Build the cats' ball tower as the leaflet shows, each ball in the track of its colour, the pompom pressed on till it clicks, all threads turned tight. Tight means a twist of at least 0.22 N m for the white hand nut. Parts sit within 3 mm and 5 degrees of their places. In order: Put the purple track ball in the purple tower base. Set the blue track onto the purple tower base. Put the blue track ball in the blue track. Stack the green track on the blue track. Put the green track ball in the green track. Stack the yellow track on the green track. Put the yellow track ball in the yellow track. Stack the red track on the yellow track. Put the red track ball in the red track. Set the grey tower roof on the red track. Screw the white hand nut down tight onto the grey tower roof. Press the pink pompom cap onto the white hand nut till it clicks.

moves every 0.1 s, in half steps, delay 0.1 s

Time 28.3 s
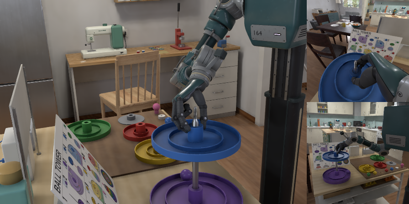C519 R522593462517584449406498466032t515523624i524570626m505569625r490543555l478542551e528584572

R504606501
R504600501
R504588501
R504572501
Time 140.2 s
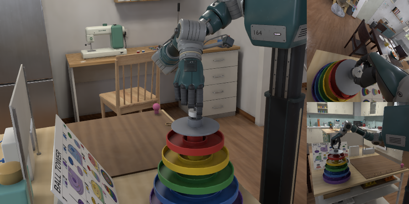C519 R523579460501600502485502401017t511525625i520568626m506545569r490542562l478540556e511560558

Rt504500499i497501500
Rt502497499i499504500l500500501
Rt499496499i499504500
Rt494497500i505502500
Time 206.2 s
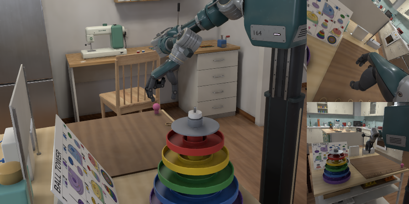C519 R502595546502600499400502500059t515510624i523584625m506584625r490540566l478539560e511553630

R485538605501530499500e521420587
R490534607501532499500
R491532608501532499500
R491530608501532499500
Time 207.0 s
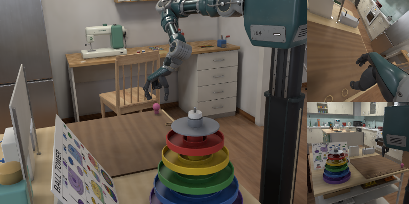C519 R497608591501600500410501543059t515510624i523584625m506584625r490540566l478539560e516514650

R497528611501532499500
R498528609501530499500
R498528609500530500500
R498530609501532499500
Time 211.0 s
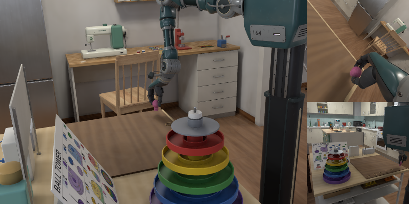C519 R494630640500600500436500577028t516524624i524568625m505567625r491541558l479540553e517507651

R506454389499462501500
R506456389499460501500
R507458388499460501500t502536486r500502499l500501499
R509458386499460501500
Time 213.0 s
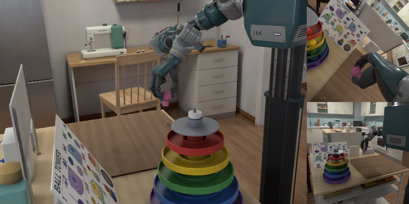C519 R506585524500600500413500451028t515523624i524568625m505567625r490543556l478542551e505558611

R532448397500462500500
R530450395499462501500
R530452395499460501500
R532452397499460501500
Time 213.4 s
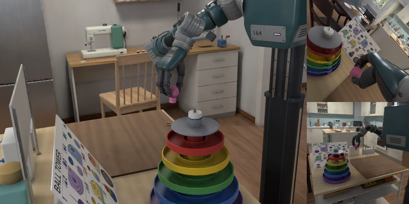C519 R511577505500600501427501432028t515523624i524568625m505567625r490543556l478542551e502559594

R532452397499462501500e494472408
R533454395499462501500
R530458395499464501500
R529464399500470500500i497482494m500484494
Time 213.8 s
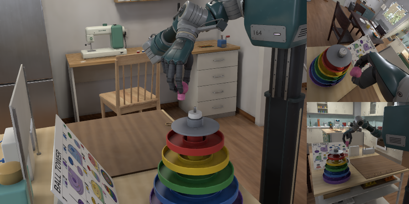C519 R517566481500600501451501413028t515523624i524568625m505567625r490543556l478542551e502552569

R525472410500478500500
R523484424497486500500
R517496440497492500500
R510500466
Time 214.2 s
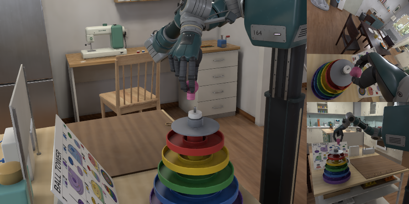C519 R521562465500600501464501407028t515524624i524568625m505567625r490543556l478542551e505549557

R505500488
hold
hold
hold
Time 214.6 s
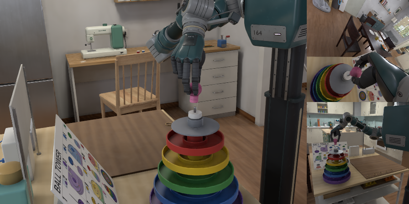C519 R522562460500600500465500406028t515524624i524568625m505567625r490543556l478542551e506548553

hold
R504502498
R504504498503500500500
R503504500504500498500
R503502500504500498500
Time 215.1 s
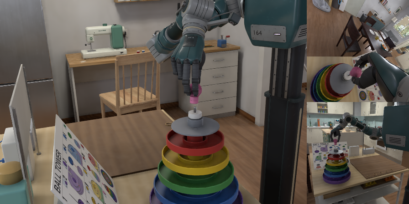C519 R522563460501600501465502406028t515524624i524568625m505567625r490543556l478542551e506548553

R503504500
R506504500504500498500
R506504500
R504504498504500498500
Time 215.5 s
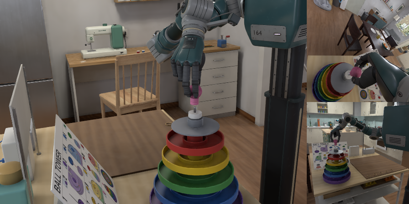C519 R522563460502600504465504406028t515524624i524568625m505567625r490543556l478542551e507548552

hold
R503504500504500498500
R503506500
R503510500
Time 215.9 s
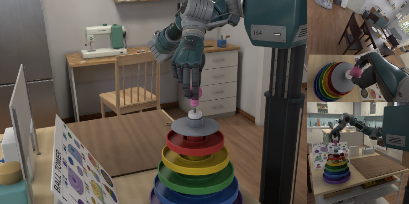C519 R522565460503600506465507407028t515524624i524568625m505567625r490543556l478542551e507548552

R503510500
R504510501
R504510501
R503512500
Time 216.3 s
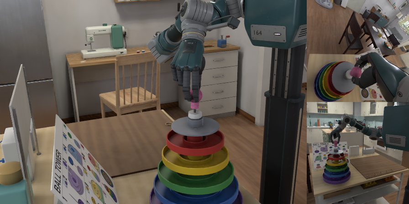C519 R522567460504600506465507407028t515524624i524568625m505567625r490543556l478542551e507549552

R503510500
R503510500
hold
R503508500500500500500
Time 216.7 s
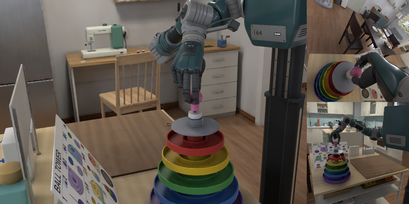C519 R522568460503600506465507406028t515524624i524568625m505567625r490543556l478542551e507550553

hold
hold
R503512500
R503516500
R503518500
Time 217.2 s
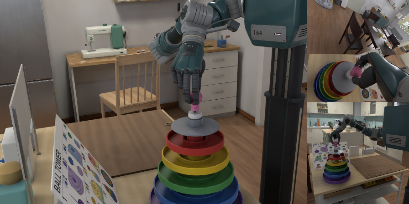C519 R522568460503600505465506406028t514524624i524567625m505567625r490543556l478542551e507550553

R503518500
hold
hold
R504494498
R503486500
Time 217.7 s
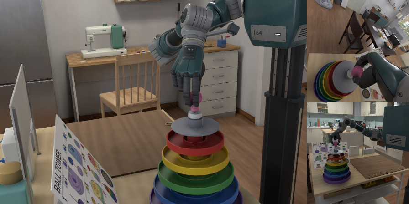C519 R522570460503600505465506406022t513527623i523565624m505564624r490543556l478542551e508551553

R504484498
hold
hold
R504488498t502518495i498492498m501493498
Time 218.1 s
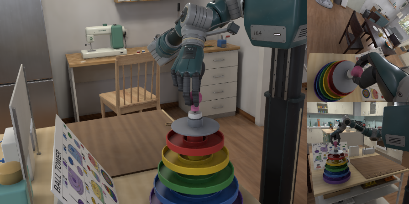C519 R522570460503600506465507406023t513527624i524565624m505564625r490543556l478542551e507551553

Rt500499500i500499500m500499500
Ri500501500m500501500
Rt500499499i500501499m499501499
R503494500t500500499i500502499m500502499
Rt500500499i500502500m500501499
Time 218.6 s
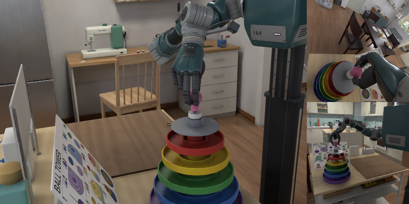C519 R522568460503600506465506406031t513522624i524568625m505567625r490543556l478542551e507550553

Rt501494500i500509500m501509499r500498504l500498503
R503496500500502500500t502488501i500517501m501516500l500499503
R503480503497506497500t503482501i500519501m501521500r500498507l501498506
R505462510495512493500t501484500i500517500m501517500r500499505l501499503
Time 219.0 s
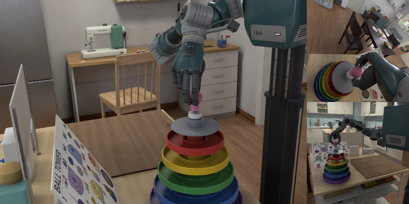C519 R522568460504600505464506407051t514514624i524581625m506579625r490541559l478541553e507550553

R510446528489520488500t500491500i500508500m500509500r500499504
R518442546487524485500i500502500r500500502l500500502
R528454574485528484500r500500502e484516548
R536472592485528484500r500500502e486526560
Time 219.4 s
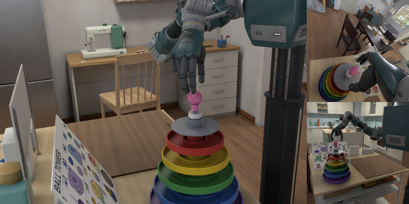C519 R524558465511599497454503411075t515502624i524592625m506592625r490540564l478540556e506550555

R537488596485526484500r500500502l500500502e492534566
R535494589488524484500
R532496575491520486500
R528498561494516489500l501499501
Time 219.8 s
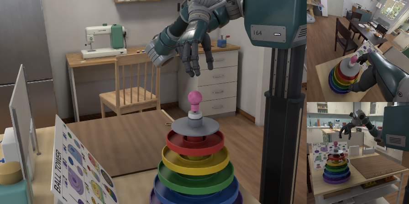C519 R531554482520597483438499422075t514502624i524591626m506592625r490540566l478540559e504556568

R519500536
hold
hold
hold
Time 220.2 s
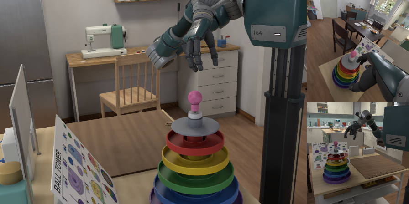C519 R535553491523595479432500427075t514502624i524591626m506592625r490540566l479539560e504559572

hold
hold
hold
hold
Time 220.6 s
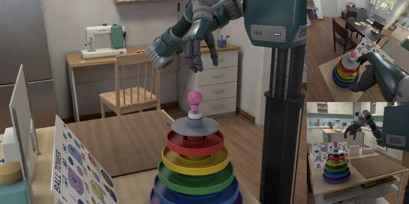C519 R535553490523595479432500426075t514502624i524591626m506592625r490540566l479539560e504559572

hold
hold
hold
hold
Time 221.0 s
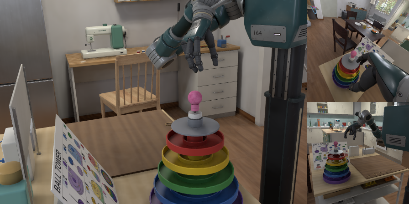C519 R535553490523595479432500426075t514502624i524591626m506592625r490540566l479539560e504559572

done
